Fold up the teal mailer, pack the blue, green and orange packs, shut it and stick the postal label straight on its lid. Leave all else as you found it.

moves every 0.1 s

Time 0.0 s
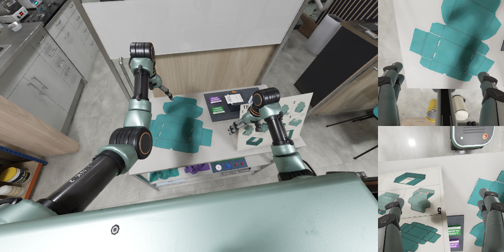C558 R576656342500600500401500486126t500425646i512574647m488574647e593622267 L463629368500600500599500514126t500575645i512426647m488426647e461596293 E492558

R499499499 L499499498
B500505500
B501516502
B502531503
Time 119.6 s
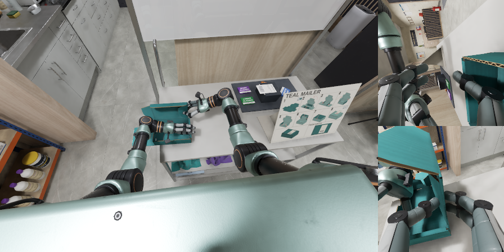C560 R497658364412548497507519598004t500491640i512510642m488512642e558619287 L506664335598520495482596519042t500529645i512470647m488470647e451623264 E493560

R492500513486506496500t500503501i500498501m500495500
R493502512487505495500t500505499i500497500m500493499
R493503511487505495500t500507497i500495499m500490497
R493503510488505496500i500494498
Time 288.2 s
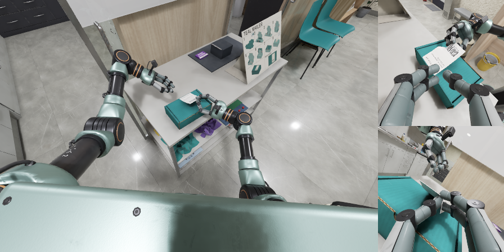C558 R515631368417500556545442568000t500495644i512506646m488505646e560628255 L480622378582556492500486401005t500512646i512490647m488490646e436600304 E504558

L536502502501500514500
L542504501501500514500
L537509499501500511500
L530515496501500506500
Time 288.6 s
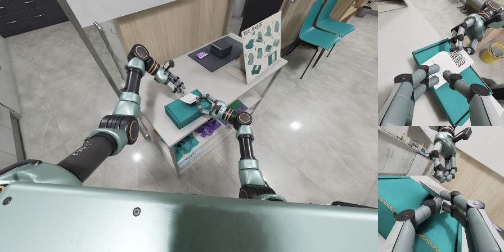C558 R515631368417500556545442568000t500495644i512506646m488505646e560628255 L495625379571570493502487401005t500512646i512490647m488490646e449599305 E504558

L523517494
L513512495
hold
hold
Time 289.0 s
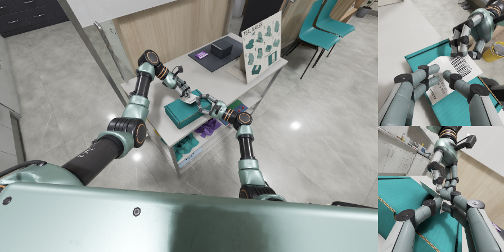C558 R515631368417500556545442568000t500495644i512506646m488505646e560628256 L502631378569572493503488401005t500512646i512490647m488490646e454600304 E504558

hold
L501508498
L501516497
L501516497
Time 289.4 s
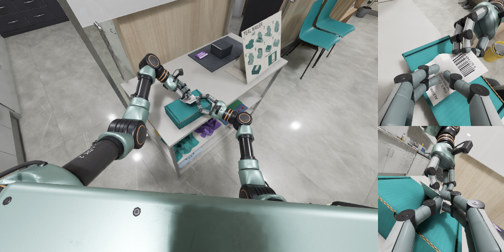C558 R515631368417500556545442568000t500495644i512506646m488505646e560628256 L502634378569572493503488401005t500512646i512490647m488490646e454601303 E504558

L500511498
L500506498
Lm500499501
hold
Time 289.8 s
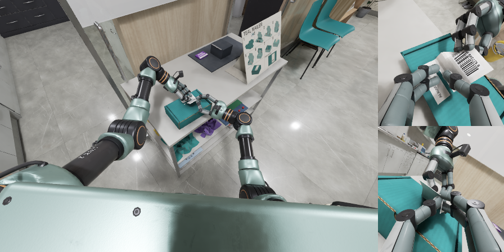C558 R515631368417500556545442568000t500495644i512506646m488505646e560628256 L502636378570571494503488401004t500512646i512490647m488491645e454602303 E504558

Lm500498502
hold
L499505498m500497502
L499507498
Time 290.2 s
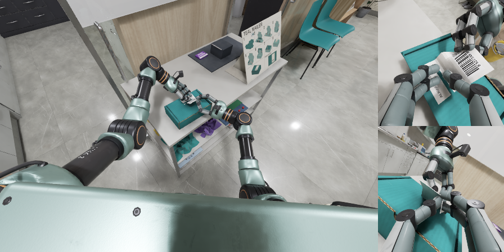C558 R515631368417500556545442568000t500495644i512506646m488505646e560628256 L502637378570571494503489401004t500512646i512490647m488492645e454601303 E504558

Lm500496503
Rt500513494i500486493m500487493 Lm500494503
Rt500515492i500484492m500485492
Rt500517490i500482490m500483490 Lm500493504
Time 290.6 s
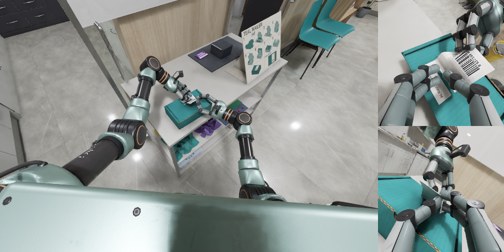C558 R515631368417500556545442568000t500495644i512506646m488505645e560628256 L502637378570571494502489401003t500512646i512490647m488493645e454601303 E504558

Lm500492504
Rm500484491 L498500498
L498494498m500491504
L498488500m500491503
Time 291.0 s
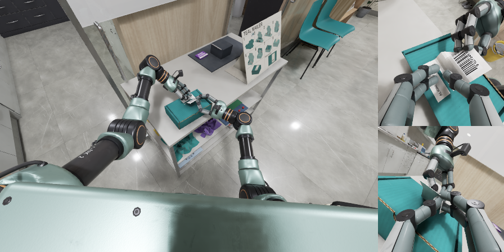C558 R515631368417500556545442568000t500495644i512505646m488504645e560628256 L502636378569572493503488401005t500512646i512490647m488489648e453601303 E504558

L498484501m500496501
R499499499t500511495i500487493m500488494 L499488500m500503498
R497499501t500510496i500488494m500489495 Lm500505498
R497499503
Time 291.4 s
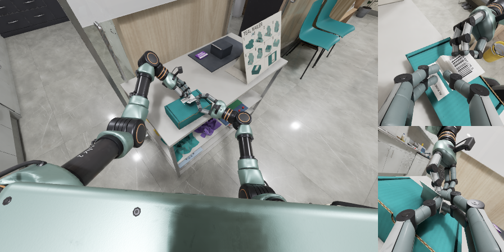C558 R514631369417500556545442568000t500495644i512505646m488505645e560628256 L501632378569572493503488401006t500512646i512490647m488488647e453600304 E504558

R497500503t500510495m500489494
hold
hold
hold
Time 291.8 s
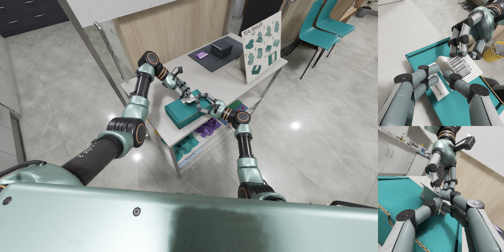C558 R514631369417500556545442568000t500495644i512505645m488505645e559627257 L501632378569572493503488401005t500512646i512490647m488489647e453600304 E504558

R501498499t500505497i500494497m500494497 L501507496
R502498499t500499500i500501500m500500501 L503515494
R503497500t500499500i500502500m500502500 L502516495
R504496500i500501500m500501500 L500512498
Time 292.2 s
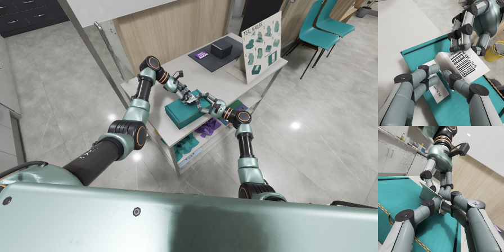C558 R515630369417500556545442568000t500493644i512506646m488506646e560627257 L502636377570571493503488401004t500510645i512490647m488490647e454602302 E504558

R503496500t500499500i500502500m500502500 L499509498t500501500
R503497500t500501500i500501500m500501500 L499508497
R503497500t500491499i500510500m500510500 Lm500499501
R503497500t500487500i500511501m500511501
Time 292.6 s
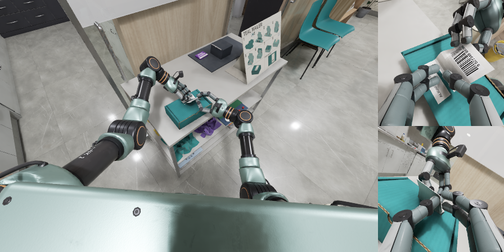C558 R516629370417500556545442568002t500489645i512509646m488508646e561627258 L502637378570571494502489401004t500511645i512490647m488491646e454602303 E504558

Rt500487500m500510501 Lm500498502
Rt500489500
Rm500503500
Ri500502500 Lm500497502
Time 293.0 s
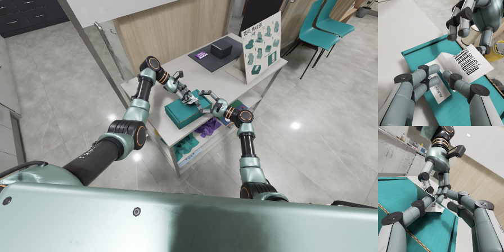C558 R517629370417500556545442568025t500476645i512518646m488518647e561627258 L502636378570571494503489401004t500511645i512490647m488491646e453602303 E504558

Ri500501500
Rt500501501 Lm500496503
R500500500t500502501
R500501501t500503501
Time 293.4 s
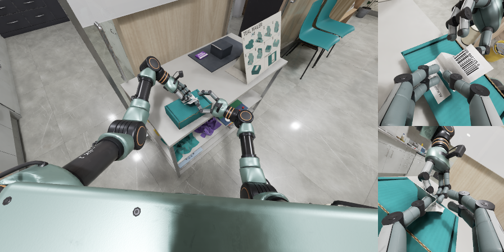C558 R517629370417500556545442568026t500476645i512519646m488519646e561627258 L502636378570571494502489401004t500511645i512490647m488491646e454602303 E504558

Rt500503500
Rt500503500 Lm500496503
Rt500503500 Lm500495503
Rt500503500
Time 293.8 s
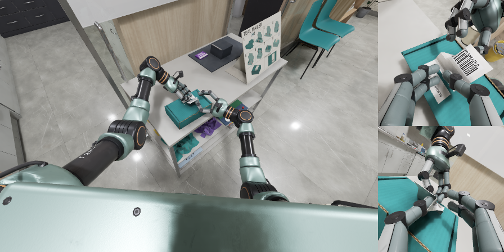C558 R517629370417500556545442568023t500479646i512519646m488519646e561627258 L502636378570571494502489401004t500511645i512490647m488491646e454602303 E504558

R500499498497500497500
R501500497491500493500t500502500 Lm500494503
R502501496487500491500
R502501496486500490500
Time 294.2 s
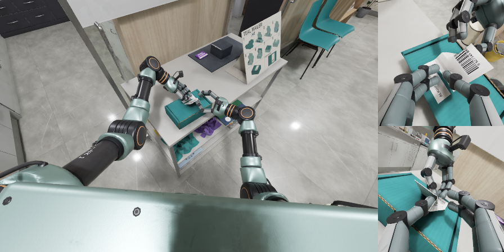C558 R517630369418516555540448575021t500481646i512519646m488519646e561627258 L502636378570571494502489401004t500511645i512490647m488491646e454602303 E504558

R502501496487500490500
R503501496487500490500 Lm500493503
R505501493486500490500
R507501489486500490500t500500499
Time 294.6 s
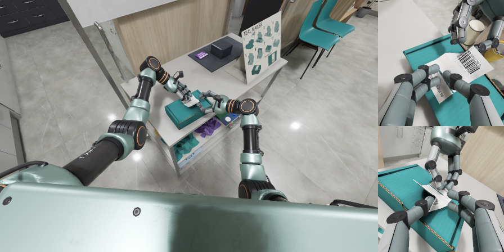C558 R518632367421536550534457584022t500480646i512519646m488519646e560627260 L502637378570571494502489401003t500511645i512490647m488493645e454602302 E504558

R509501487486500490500 Lm500490504
R510501487486499490500 Lm500487505
R508501490489499492500 Lm500484506
R505500494 Lm500483507
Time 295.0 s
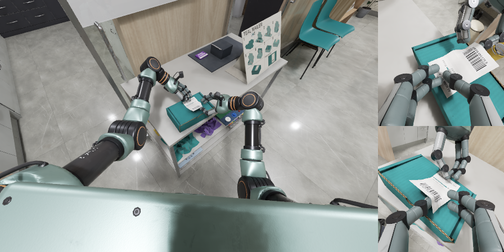C558 R522633363428556542529469591022t500480646i512519646m488519646e559626263 L503637378570571493502488401001t500511645i512490647m488496644e454602303 E504558

Rt500501499 Lm500482507
Rt500501499 Lm500480507
Lm500479507
Lm500478507
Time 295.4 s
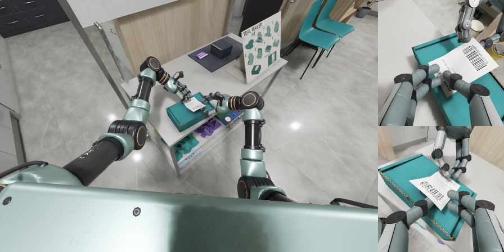C558 R522633362428556541529469591021t500480645i512519646m488519646e559626263 L502637378570571493502488401002t500511645i512490647m488495645e454602303 E504558

L499504499m500477507
R500500500500500500500t500499500 L499498499m500477507
L500493499m500477507
Rt500499501 L502490496
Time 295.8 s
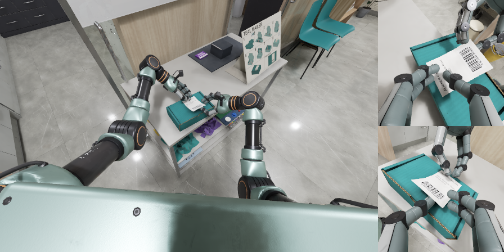C558 R522633362428556541528470591022t500480645i512519646m488519646e559625262 L502635377569572493503488401011t500511645i512490647m488477651e454602302 E504558

L507490489m500491501
L512491480m500509497
L515493475m500516495
L516495475m500516496
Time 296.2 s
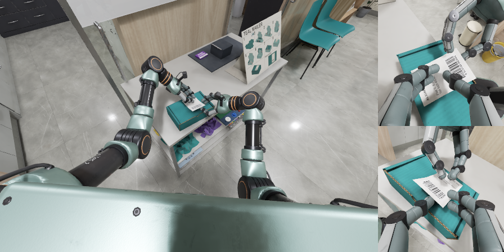C558 R522633362428556541528470591022t500480646i512519646m488519646e559626262 L507631369569572493503488401008t500511645i512490647m488483648e457607297 E504558

L512500481500500500500
L506506490
L502510496m500502499
L501511497
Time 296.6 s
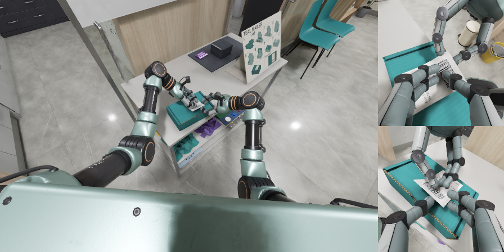C558 R522633362428556541528470591022t500480646i512519646m488519646e559626262 L510635365569572493503488401005t500511645i512490647m488490647e460611292 E504558

L501510497
L502511497
R502497495 L501508497
R506494490 L500507497
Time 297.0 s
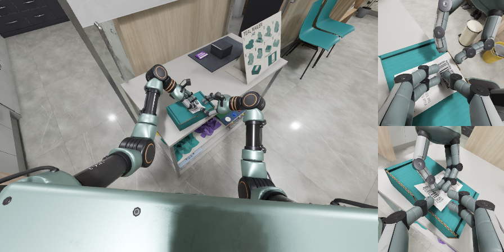C558 R523633361428556541528469591022t500480646i512519646m488519646e560626262 L511637365570571494503489401004t500511645i512490647m488491645e461612291 E504558

R510491486t500498500i500502500m500502500 L500507497m500498502
R511489485
R512486485 Lm500497503
R515483485 Lm500496503
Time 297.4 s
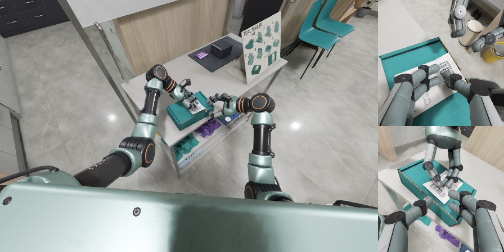C558 R527628356428556541529469591026t500478646i512520647m488520646e565627258 L511637366570571494503489401003t500511645i512490647m488492645e461612292 E504558

R513487489
R507493495 Lm500495503
Lm500495504
hold
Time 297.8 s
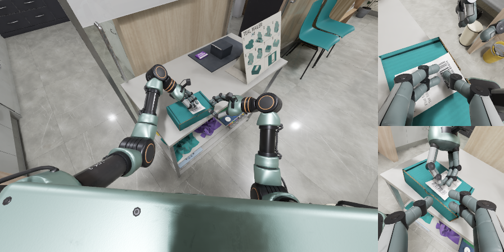C558 R531625353428556541528470591026t500478646i512521647m488521646e569627258 L511637366570572494503489401003t500511645i512490647m488492645e460612292 E504558

Lm500494504
R508496495t500492500i500508500m500508500 L500505496m500493504
R523491486t500484500i500517500m500517500 L500501496
R535487480t500485500i500516500m500516500 L501497497m500493504
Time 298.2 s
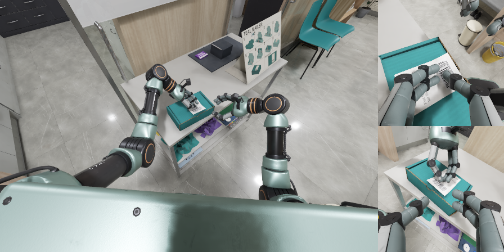C558 R537623349428556541528469591046t500468646i512531647m488531647e576627255 L511636365569572494503489401004t500511645i512490647m488490647e461612291 E504558

R538486477 L501494498m500493503
R537485477 L502492497500500498500
R536485477 L502491495499501495500m500501499
R527488482 L503493492499502491500m500504497
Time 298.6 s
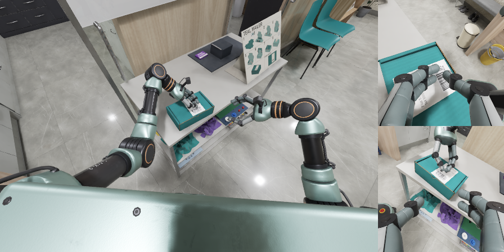C558 R553617340428556541528469591059t500461646i512537647m488538646e604619246 L511633363573568492501487401006t500511645i512490647m488486649e460612291 E504558

R513494491 L505495490498503487500m500505497
L505498489498504485500
L505498489498504484500
L505502490498503487500
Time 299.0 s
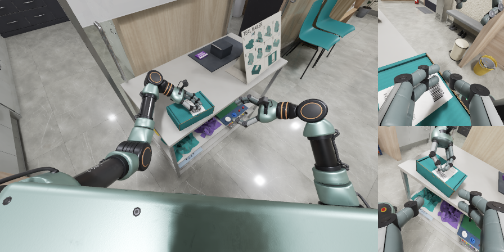C558 R555616339428556541528470591059t500461646i512538647m488538646e611615243 L515632359585551486493485401004t500511645i512490647m488490647e457614289 E504558

L503508494
L501513498
L499515499
hold
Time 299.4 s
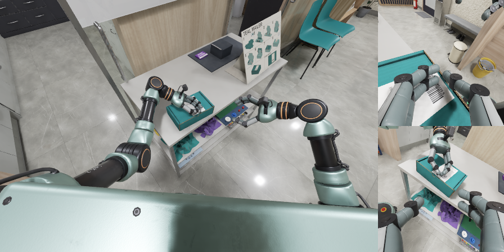C558 R555616339428556541528470591059t500461646i512538647m488538646e611615243 L515637358587548486492485401004t500511645i512490647m488490646e456615288 E504558

L499498499
L499493498
L499489499
L505490502
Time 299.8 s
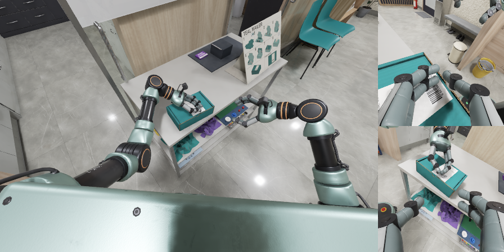C558 R555616339428556541528470591059t500461646i512538647m488538646e611615243 L515635358586549486492485401004t500511645i512490647m488490646e456615288 E504558

L514494509
L516500510
L509505505
L502509501
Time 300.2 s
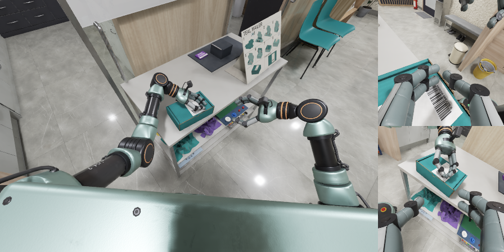C558 R554616339428556541528470591059t500461646i512538647m488538646e610615243 L521636362586549485492485402004t500511645i512490647m488490646e459612291 E504558

L498511499
L498506498
L498498498
L498493498
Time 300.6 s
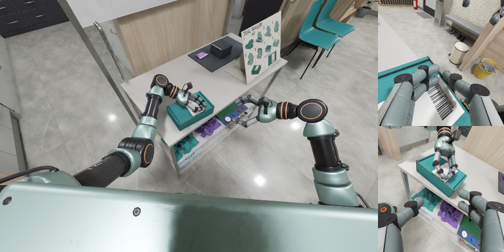C558 R555616339428556541528470591059t500461646i512538647m488538646e611615243 L520637362586549486492485401004t500511645i512490647m488490646e459612291 E504558

L499489499
L495490507500499502500
L486493522501497505500
R499499499 L483499524501497505500
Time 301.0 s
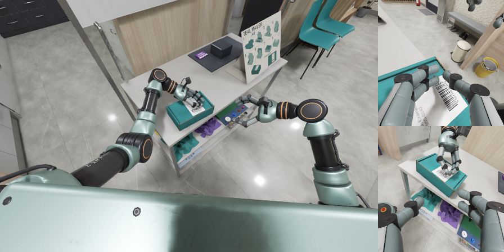C558 R554616339428556541528470591059t500461646i512538647m488538646e610615244 L517634368584553488495485401004t500511645i512490647m488490646e458609295 E504558

L490504514
L497509502
L500509498
L500505498
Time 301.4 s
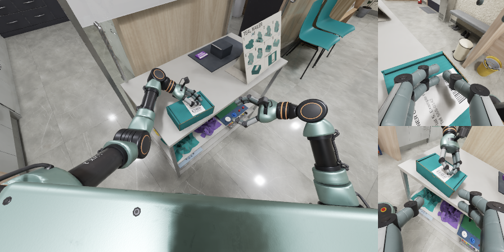C558 R554616339428556541528470591059t500461646i512538647m488538646e611615243 L516637370584553489496486401004t500511645i512490647m488491646e457607297 E504558

L499499498
L499494498m500499501
L499490499
L495490507501499502500
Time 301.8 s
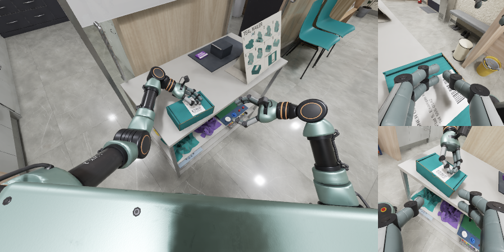C558 R554616339428556541528470591059t500461646i512538647m488538646e610615243 L515635370584554489496485401004t500511645i512490647m488490647e457607297 E504558

L486493521501497505500
L484499524501497505500
L490504514500498503500
L497508503
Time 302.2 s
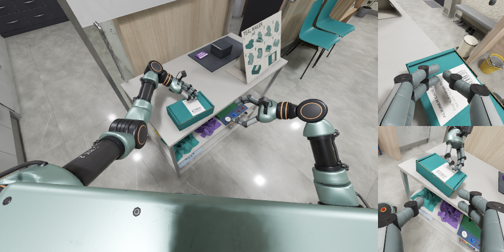C558 R555616339428556541528470591059t500461646i512538647m488538646e611615243 L511635377581558492500485401004t500511645i512490647m488490647e455601303 E504558

L500509498
L500507497
hold
hold
hold
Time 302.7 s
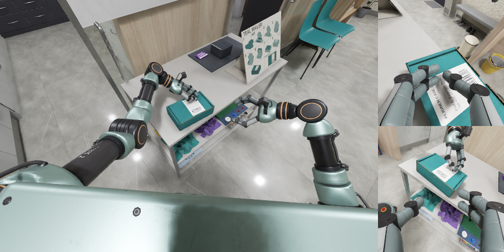C558 R555616339428556541528469591059t500461646i512538647m488538646e610615244 L511636378581558493501487401004t500511645i512490647m488490646e454601303 E504558

hold
L499501497
L499497497
L499494497
L498491497500500500500
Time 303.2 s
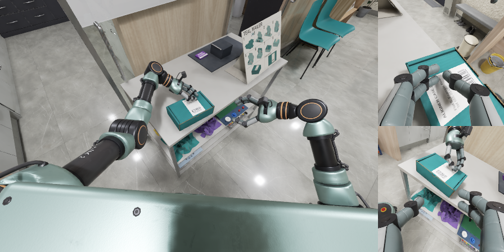C558 R554616339428556541528470591059t500461646i512538647m488538646e610615243 L511635377581559492501486401004t500511645i512490647m488490647e454601303 E504558

L489492491
L480496486
L475498483
L476499484
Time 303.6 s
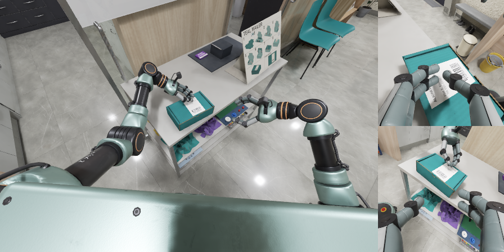C558 R554616339428556541528470591059t500461646i512538647m488538646e611615243 L504634373580559493501486401004t500511645i512490647m488490647e450607298 E504558

L485503490
L495507496
L500509499
L500508499
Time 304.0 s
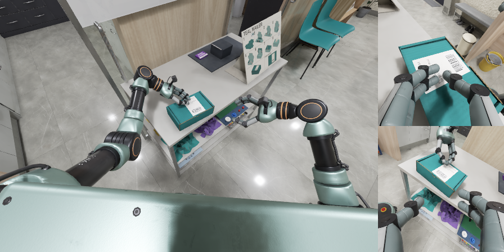C558 R555616339428556541528470591059t500461646i512538647m488538646e611615243 L500636371581559492501486401004t500511645i512490647m488490647e448609296 E504558

L499502499
L499498498
L499494498
L501491496
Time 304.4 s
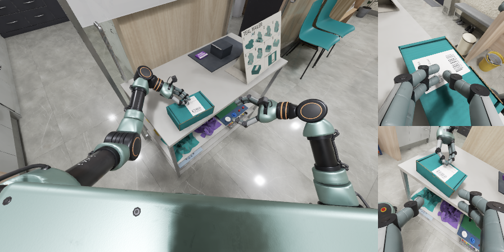C558 R555616339428556541528470591059t500461646i512538647m488538646e611615243 L500636370581559492501486401004t500511645i512490647m488490647e448609296 E504558

L509492484500502497500
L516496472500504494500
L513503477499503495500
L504508492
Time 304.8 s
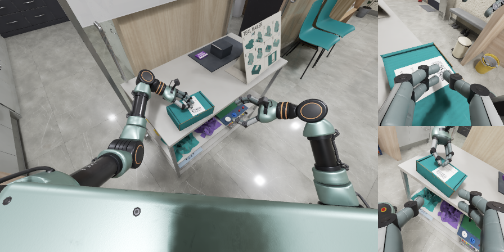C558 R554616339428556541528470591059t500461646i512538647m488538646e611615244 L505634363583554489497486401004t500511645i512490647m488490647e450614290 E504558

L500510499
L499509500
L499501499
L498496498500500500500
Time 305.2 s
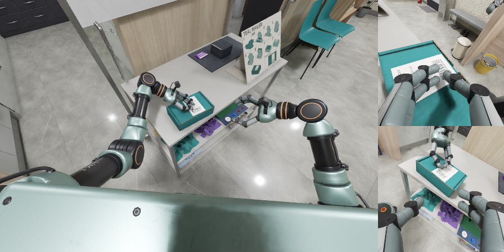C558 R555616339428556541528470591059t500461646i512538647m488538646e611615243 L505637363584554489496486401004t500511645i512490647m488491646e450614290 E504558

L498492499
L501490497
L509492484500502497500
L516497472499504494500
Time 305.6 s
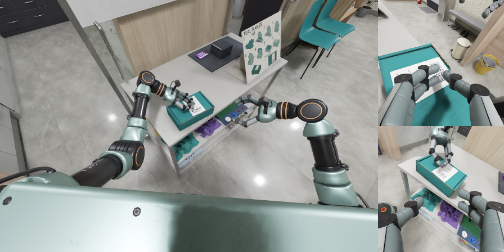C558 R555616339428556541528470591059t500461646i512538647m488538646e611615243 L506634362584553489496486401004t500511645i512490647m488490647e451615288 E504558

L512503478499503495500
L504508491
L499510499
L499510500
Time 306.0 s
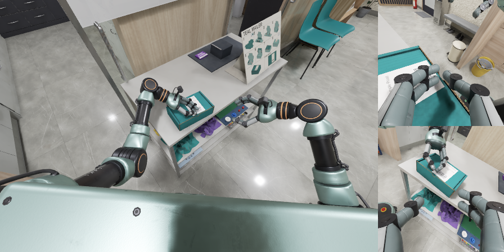C558 R555616339428556541528470591059t500461646i512538647m488538646e610615244 L510637355586549485492485401004t500511645i512490647m488490647e453618285 E504558

L499502499
L499496498
L499491498
L498487500
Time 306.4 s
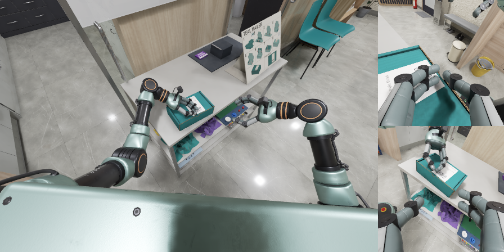C558 R555616339428556541528470591059t500461646i512538647m488538646e610615243 L510636355586549485492485401004t500511645i512490647m488490647e453618284 E504558

L491483506500497501500
L482480511501494503500t500504500i500496500m500496500
L473478512501495504500t500513500i500488500m500487500
L466477511500497504500t500517500i500483500m500483500
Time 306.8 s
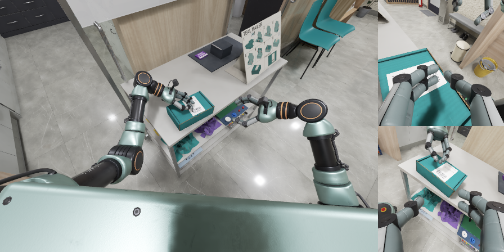C558 R554616339428556541528470591059t500461646i512538647m488538646e610615243 L503628359585552491498486401012t500516645i512486647m488486647e448617287 E504558

L461478511500499504500
L459478510501500504500
L458478509501500504500
L462480508500500504500
